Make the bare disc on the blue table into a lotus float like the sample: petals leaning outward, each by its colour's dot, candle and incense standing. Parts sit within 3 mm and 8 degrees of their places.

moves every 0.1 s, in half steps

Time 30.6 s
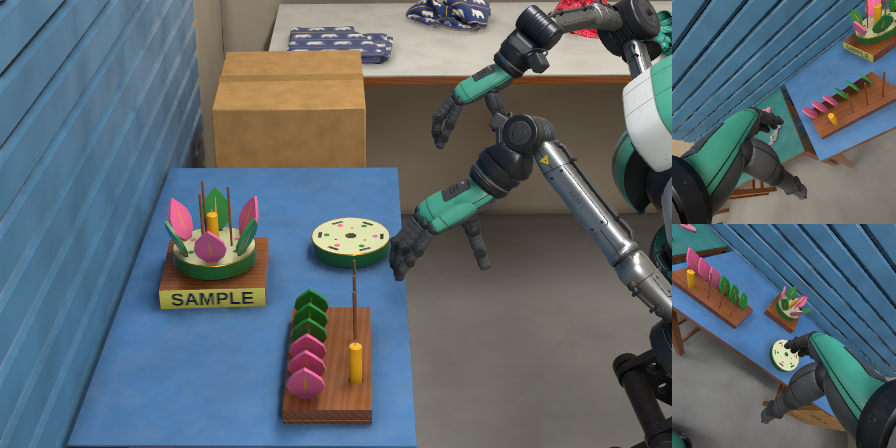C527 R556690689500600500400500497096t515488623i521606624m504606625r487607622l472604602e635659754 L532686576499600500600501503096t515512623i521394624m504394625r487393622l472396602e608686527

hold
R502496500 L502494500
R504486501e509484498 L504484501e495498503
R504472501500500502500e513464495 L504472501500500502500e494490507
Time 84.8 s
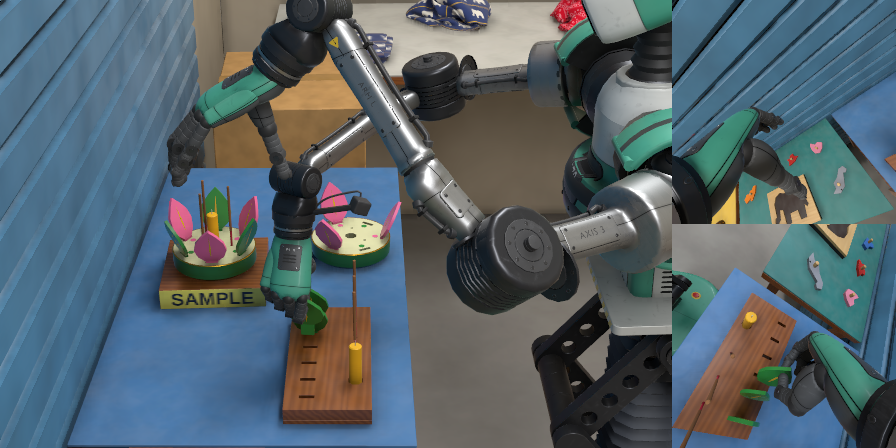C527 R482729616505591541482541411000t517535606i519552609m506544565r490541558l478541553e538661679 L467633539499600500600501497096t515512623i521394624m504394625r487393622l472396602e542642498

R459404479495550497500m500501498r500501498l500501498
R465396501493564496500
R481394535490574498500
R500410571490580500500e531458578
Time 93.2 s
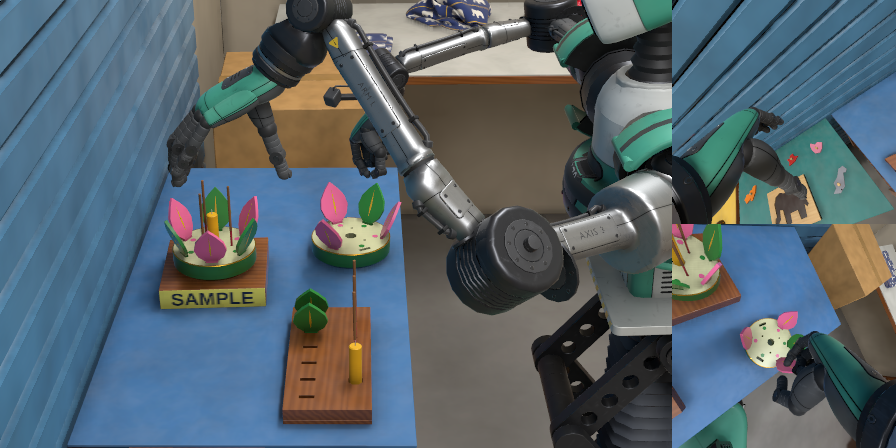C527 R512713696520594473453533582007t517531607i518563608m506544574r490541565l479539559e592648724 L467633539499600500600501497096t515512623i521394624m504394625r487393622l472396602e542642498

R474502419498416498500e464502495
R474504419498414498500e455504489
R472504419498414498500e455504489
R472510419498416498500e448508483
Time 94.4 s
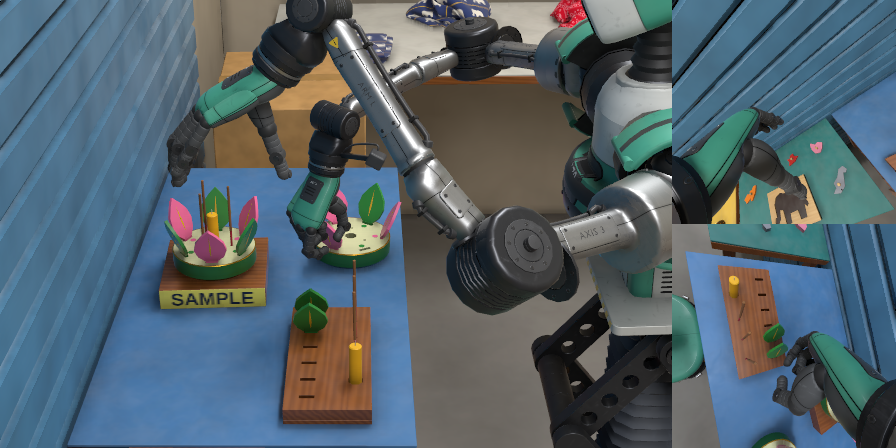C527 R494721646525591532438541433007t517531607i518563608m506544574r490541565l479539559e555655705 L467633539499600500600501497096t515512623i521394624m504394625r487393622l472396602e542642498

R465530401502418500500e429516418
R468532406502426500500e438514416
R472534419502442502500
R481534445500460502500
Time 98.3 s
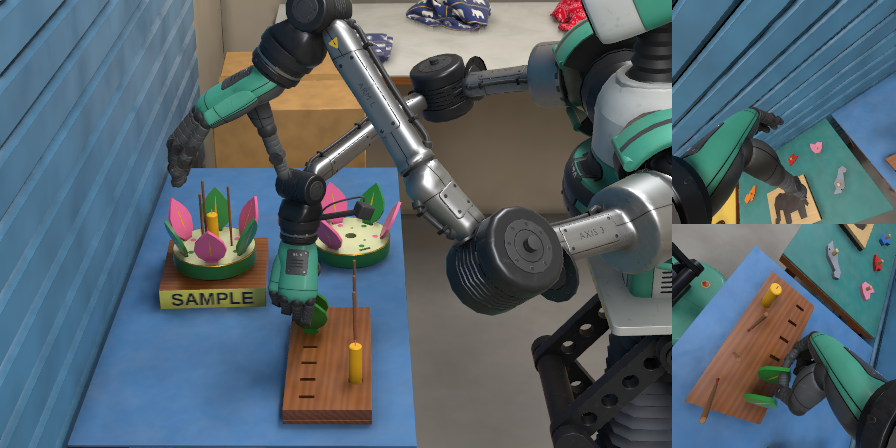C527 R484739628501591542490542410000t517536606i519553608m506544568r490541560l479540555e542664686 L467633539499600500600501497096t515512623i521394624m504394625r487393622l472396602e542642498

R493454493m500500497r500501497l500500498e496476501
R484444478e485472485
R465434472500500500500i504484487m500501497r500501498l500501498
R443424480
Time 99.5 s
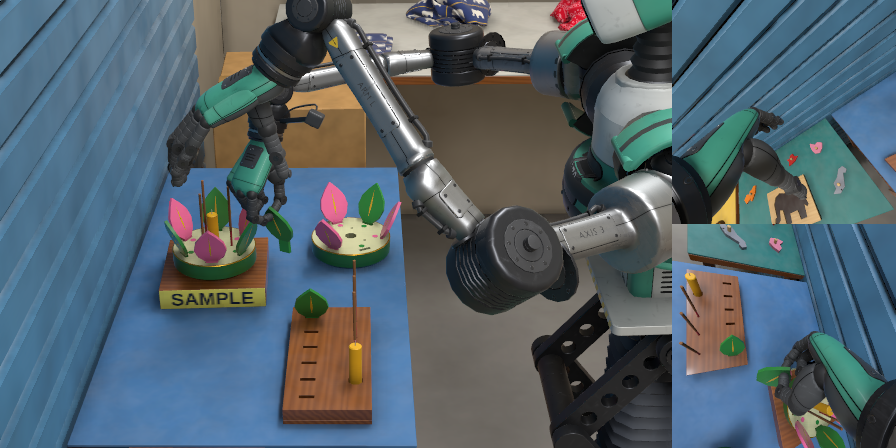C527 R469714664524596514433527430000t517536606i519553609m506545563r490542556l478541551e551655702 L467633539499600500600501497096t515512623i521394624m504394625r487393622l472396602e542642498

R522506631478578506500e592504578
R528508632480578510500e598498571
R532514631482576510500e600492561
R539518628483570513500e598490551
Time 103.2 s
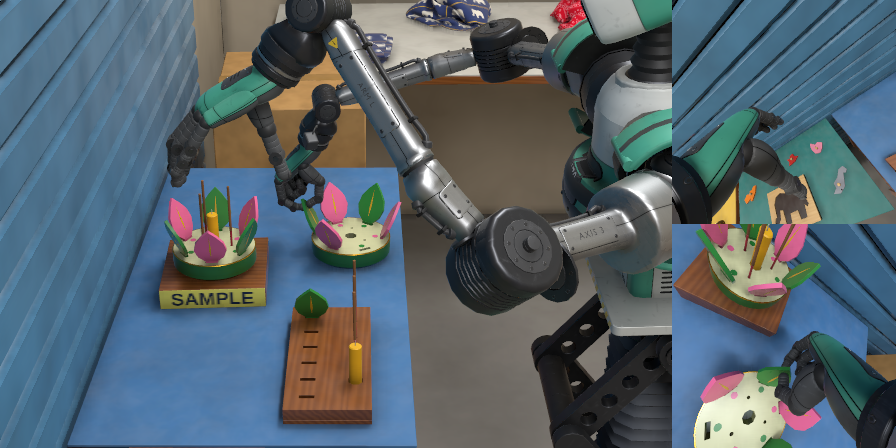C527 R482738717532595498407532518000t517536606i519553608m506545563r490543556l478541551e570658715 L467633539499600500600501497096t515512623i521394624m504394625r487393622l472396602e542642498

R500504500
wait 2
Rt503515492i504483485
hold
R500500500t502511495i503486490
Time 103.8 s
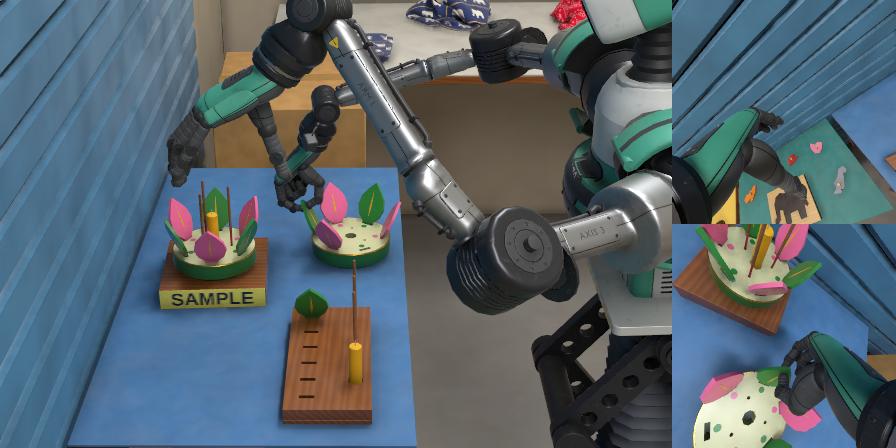C527 R482739718532595498407532518000t517536606i519553608m506545563r490543556l478541551e570658715 L467633539499600500600501497096t515512623i521394624m504394625r487393622l472396602e542642498

Rt501504498i501495497
Rt500499500i500501500
Rt500498500
Rt500498500i500502500
Rt500497500i500503500
Rt500494501i499508500m500500502r500499501l500499501
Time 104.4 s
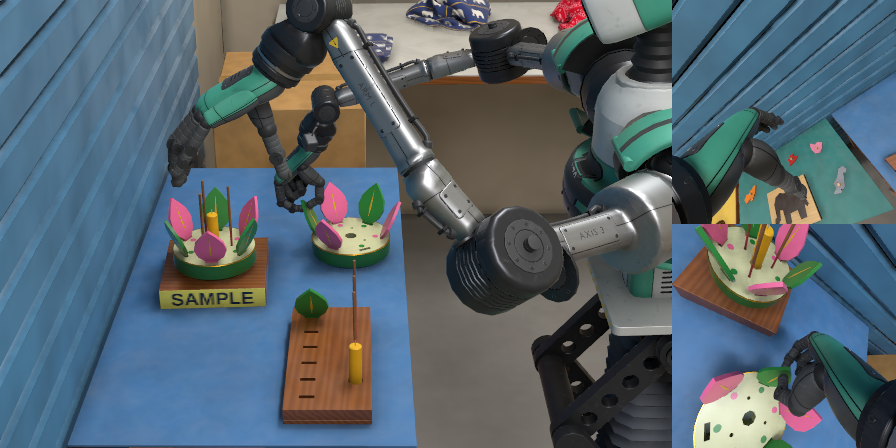C527 R482739717532595498407532518001t517534606i519555609m506545563r490543556l478541551e569658715 L467633539499600500600501497096t515512623i521394624m504394625r487393622l472396602e542642498

Rt500495500i499509499m500499506r500499502l500499504
Rt500498500i499506499r500498506l500499503
Rt500502500m500500506r500499504l501499506
R500498500m500500506r500497504
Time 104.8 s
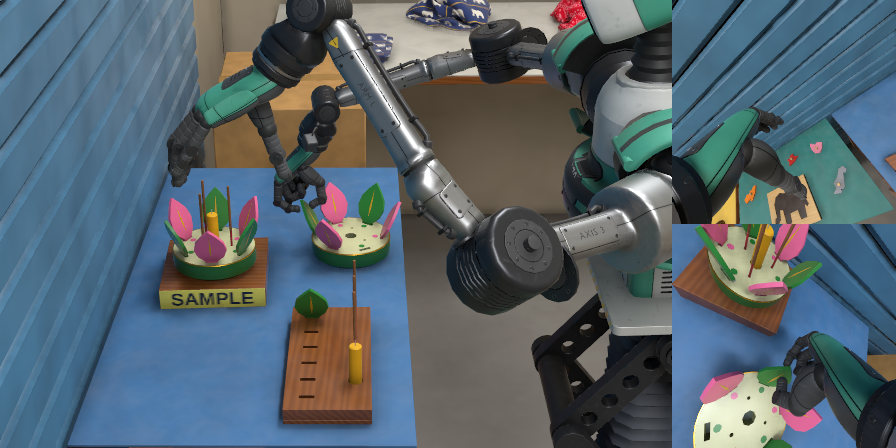C527 R482739717532595498407532518009t517530606i518563608m506544569r490541561l478540555e570658715 L467633539499600500600501497096t515512623i521394624m504394625r487393622l472396602e542642498

R498492500r500498503l501499504
R496484501r500499503l500500502
R492472500
R488462498500498500500m500500501r500500502l500500501
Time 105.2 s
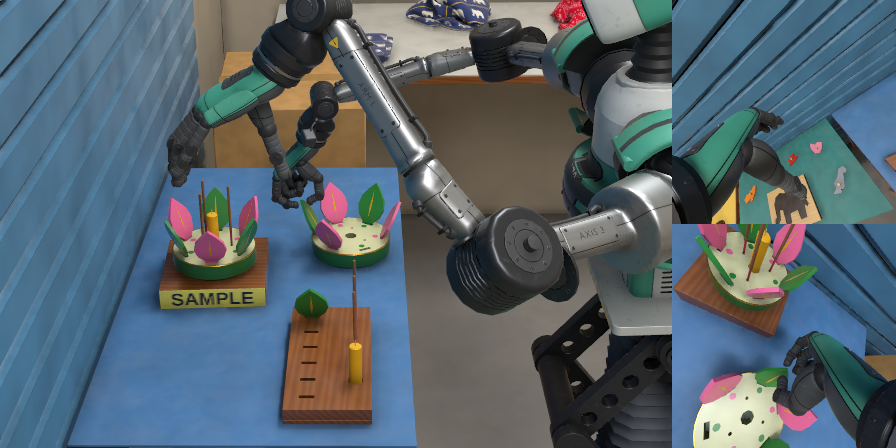C527 R481736718532595498407531518007t517531607i518563608m506544573r490539564l479539559e569658715 L467633539499600500600501497096t515512623i521394624m504394625r487393622l472396602e542642498

R490450478500490498500r500500502
R496442450500480498500
R507438418500462498500r500501501e505476505
R518440393501444496500e503476505
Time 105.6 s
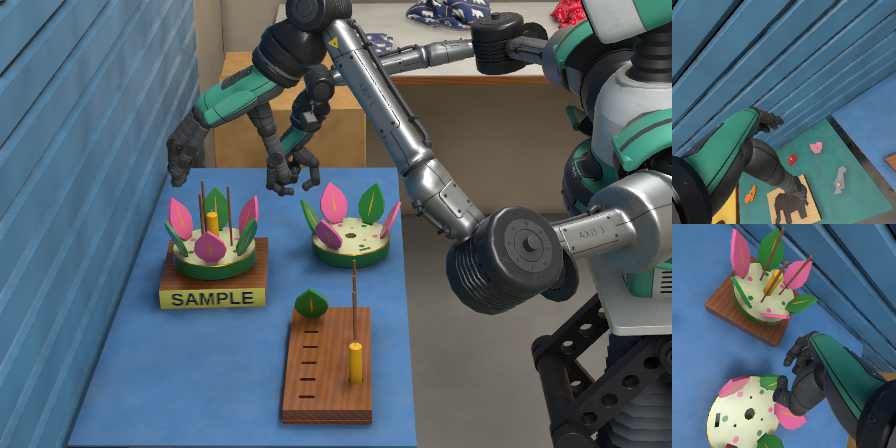C527 R480724708532595503405532503007t517531607i518563608m506543574r490539566l479539560e570654716 L467633539499600500600501497096t515512623i521394624m504394625r487393622l472396602e542642498

R527450377501428494500
R533466368502418492500
R528484365503414495500
R521506366503412495500
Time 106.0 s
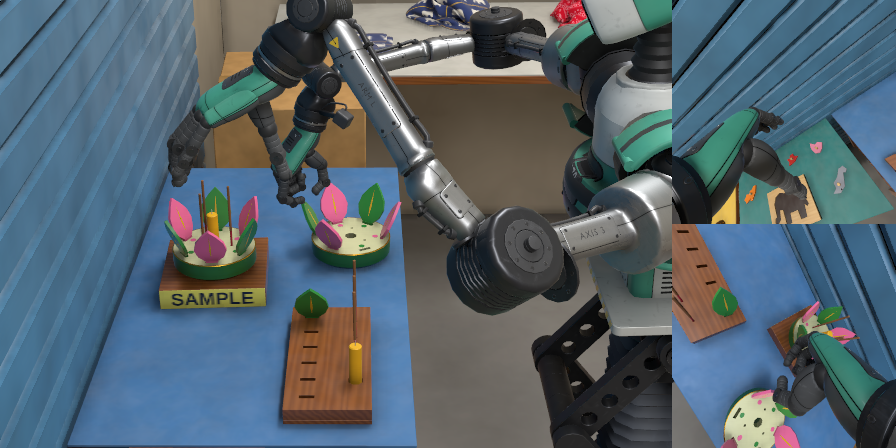C527 R485717682528593523419536453007t517531607i518563608m506543574r491540566l479539560e567652714 L467633539499600500600501497096t515512623i521394624m504394625r487393622l472396602e542642498

R516522364504412493500e443512460
R510528363503414495500e433512448
R503534364505420497500e431518437
R500538369504430499500e433520429
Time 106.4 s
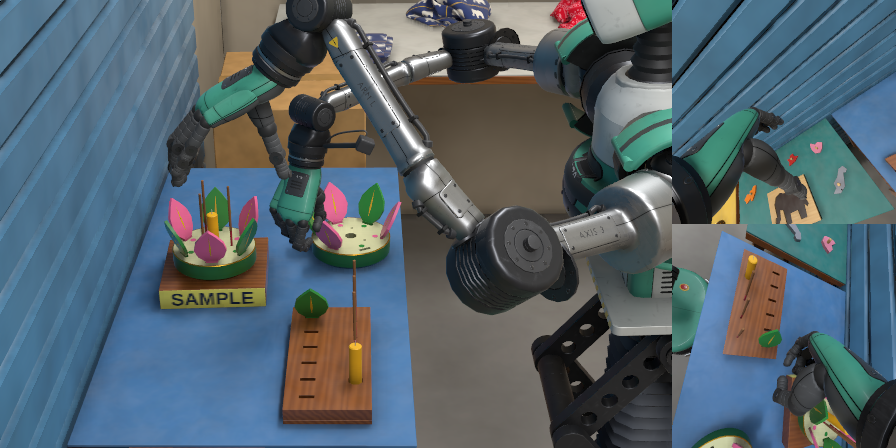C527 R486722654512591539464541416007t517531607i518563608m506543574r491540566l479539560e554656704 L467633539499600500600501497096t515512623i521394624m504394625r487393622l472396602e542642498

R498540389502446498500
R497538414500464500500
R497534453500482500500
R499528484
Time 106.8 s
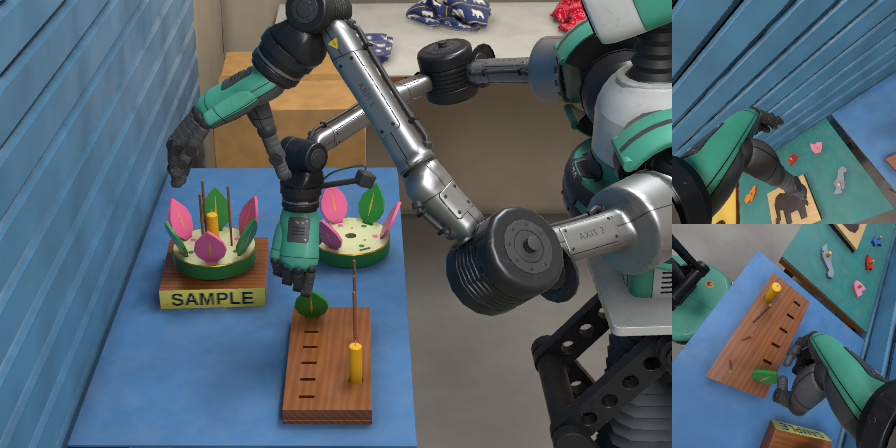C527 R485730636501590543490543410007t517531607i518563608m506543574r491540566l479539560e544660692 L467633539499600500600501497096t515512623i521394624m504394625r487393622l472396602e542642498

R500518500
R502510502
hold
R500500502500498500500
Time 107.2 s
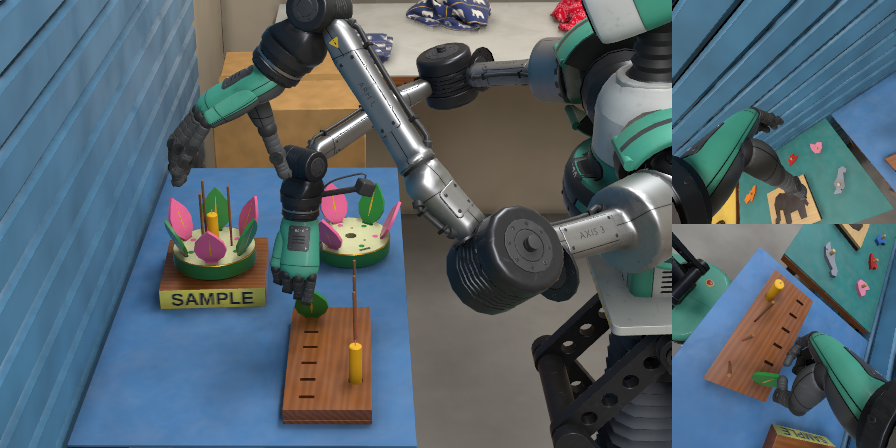C527 R485733636501590543490543410007t517531607i518563608m506543574r491540566l479539560e544661691 L467633539499600500600501497096t515512623i521394624m504394625r487393622l472396602e542642498

hold
hold
R498518510
R496536518
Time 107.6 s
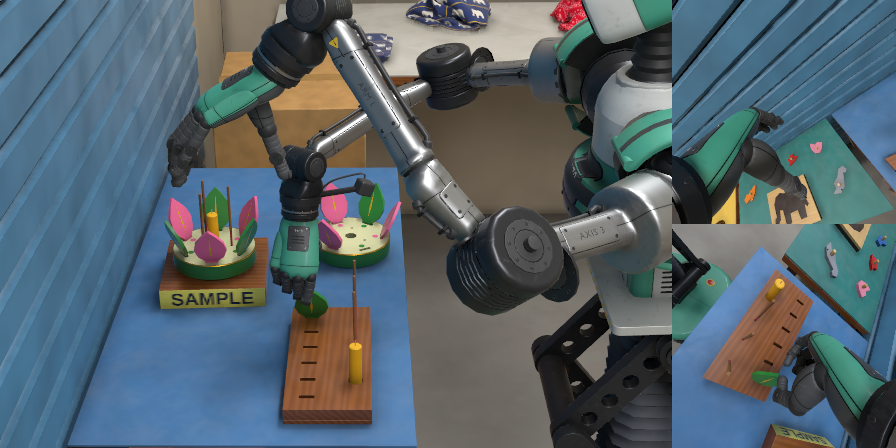C527 R485734636501590543491543410007t517531607i518563608m506543574r491540566l479539560e545662691 L467633539499600500600501497096t515512623i521394624m504394625r487393622l472396602e542642498

R498538518
R499528514498500502500
R500518508
R501508504
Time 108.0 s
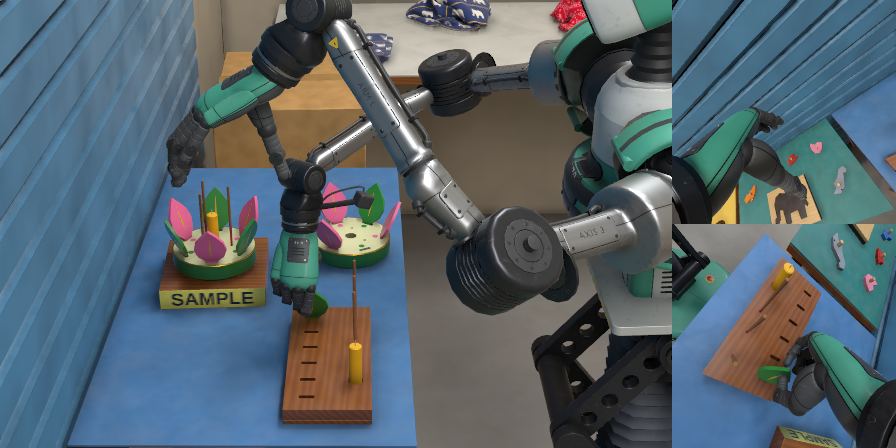C527 R484741640500591542490542410007t517531607i518563608m506543574r491540566l479539560e546665692 L467633539499600500600501497096t515512623i521394624m504394625r487393622l472396602e542642498

hold
hold
hold
Rt500505500i500495500
hold
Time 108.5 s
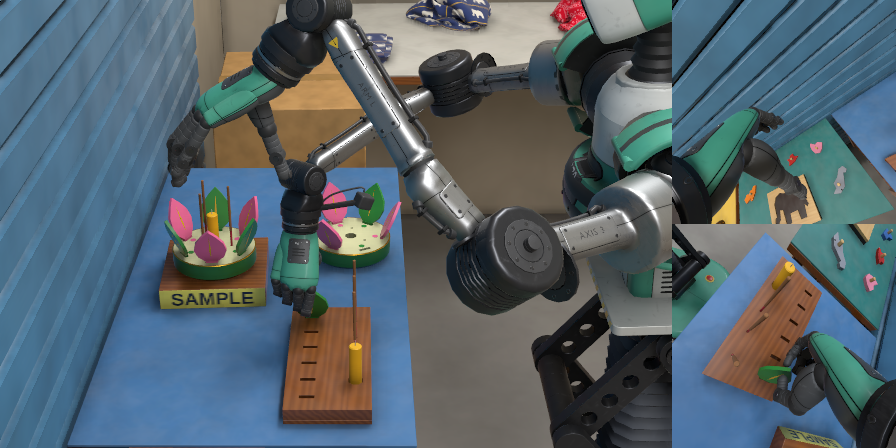C527 R484741640500591542490542410004t517534607i518561608m506543574r491540566l479539560e546665692 L467633539499600500600501497096t515512623i521394624m504394625r487393622l472396602e542642498

Ri500495500
Rt501499500i501495500
Rt501496500i501495500
Ri500495500
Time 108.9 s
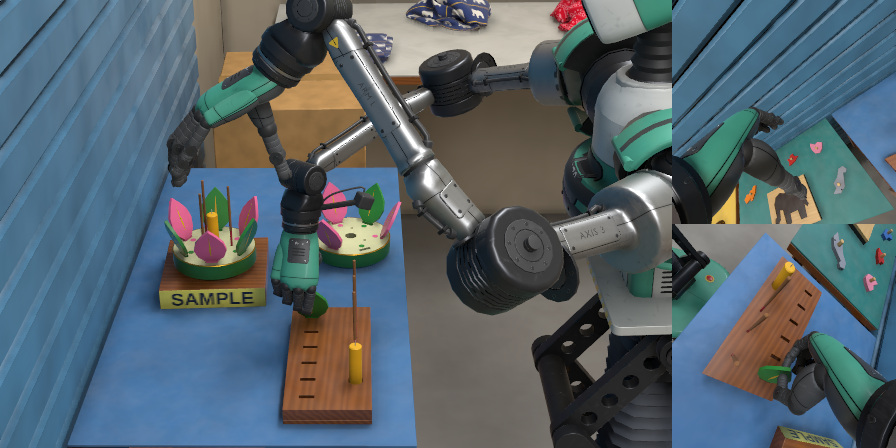C527 R484741640500591542490542410001t518533607i519555608m506543574r491540566l479539560e546665692 L467633539499600500600501497096t515512623i521394624m504394625r487393622l472396602e542642498

Rt500498500i500495500
Rt500505498i500497498m500500499r500500499l500500499
Rt499502500i500498500m500500501r499500500l501500500
Rt500503500
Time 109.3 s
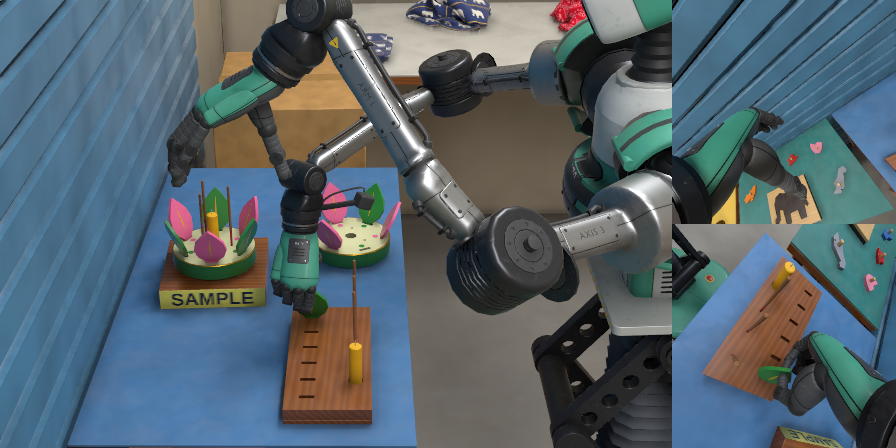C527 R484741640500591542490542410000t517534606i519553608m506543574r490540566l479539559e546665692 L467633539499600500600501497096t515512623i521394624m504394625r487393622l472396602e542642498

Rt500505498i501493497m500500499r500500499l500500499
Rt502512493i503488491m500500497r500500497l500500497
Rt502516490i504484488
Rm500500497r500500497l501500497
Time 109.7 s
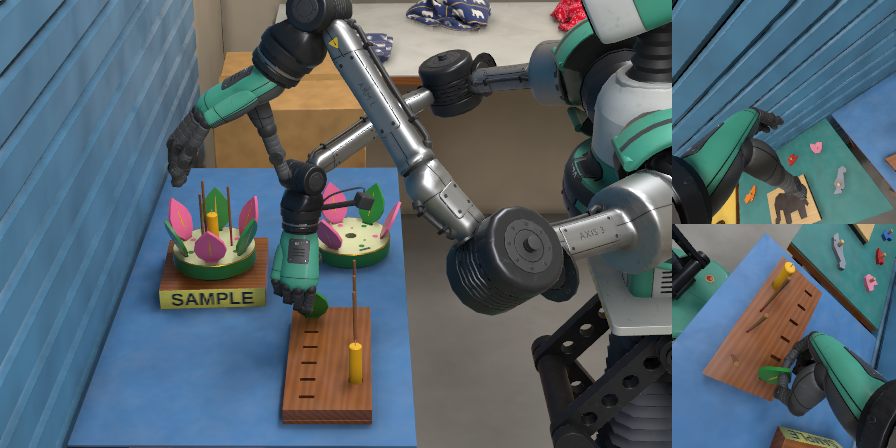C527 R484741640500591542490542410000t518535606i519552608m506543572r490540563l479539557e546665692 L467633539499600500600501497096t515512623i521394624m504394625r487393622l472396602e542642498

R500494500t502517491i504483488m500500497r500500497
R500488500m500500497l501501498
R500476500m500500497r500500497l500501498
R500464500
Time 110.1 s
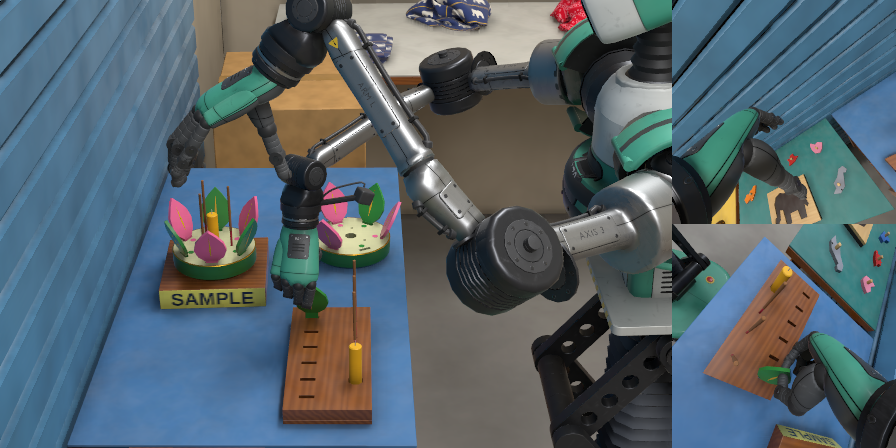C527 R484738639500591542491541409000t518535607i519552609m507543568r490540560l479540554e546664693 L467633539499600500600501497096t515512623i521394624m504394625r487393622l472396602e542642498

R504454511500500498500t502517490i504483487m500500497r500501497l500500498
R512448529498498498500
R522450553493492494500m500500497r500501498l500501498e530474545
R528454583488484489500e544476556
